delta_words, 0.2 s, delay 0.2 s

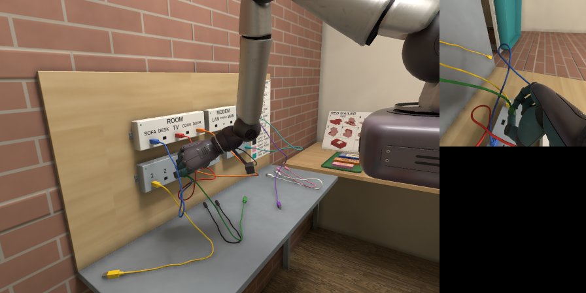R -122 256 718, -60 60 54, -67 0 -74, 3, tips 18 34 106, 18 60 109, 6 45 63, -10 42 56, -22 41 51. Base. Camera 1278, -1 24 97, 100 4 0

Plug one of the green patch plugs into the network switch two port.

R left 31 down 20 away 18 tipaway 0 close 3t503525482i506474479m500499501r500499500l500500500 B500500500
